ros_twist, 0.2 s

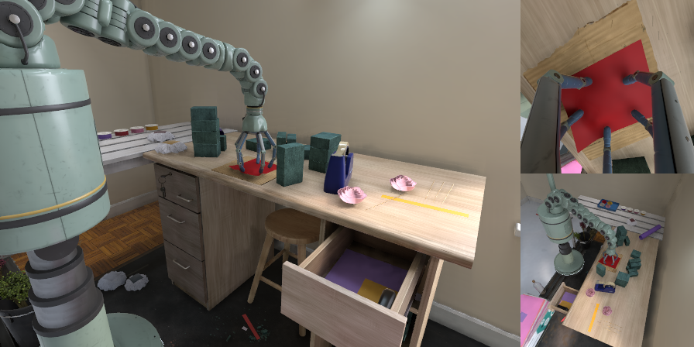R 650 -121 173, 0 0 -100, 15 -99 0, 100, tips 0 -56 191, 54 -18 192, 33 45 191, -33 45 191, -53 -17 191. Camera -151 -786 523, 74 58 -34, 62 -78 0

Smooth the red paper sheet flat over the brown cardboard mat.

twist: {linear: {x: -0.002, y: -0.001, z: 0.041}, angular: {x: 0.00, y: 0.00, z: 0.00}}
gripper: {position: 0.100}
thumb: {thumb_x: 0.000, thumb_y: 0.000, thumb_z: 0.000}
index: {index_x: 0.000, index_y: 0.000, index_z: 0.000}
middle: {middle_x: 0.000, middle_y: 0.000, middle_z: 0.000}
ring: {ring_x: 0.000, ring_y: 0.000, ring_z: 0.000}
little: {little_x: 0.000, little_y: 0.000, little_z: 0.000}
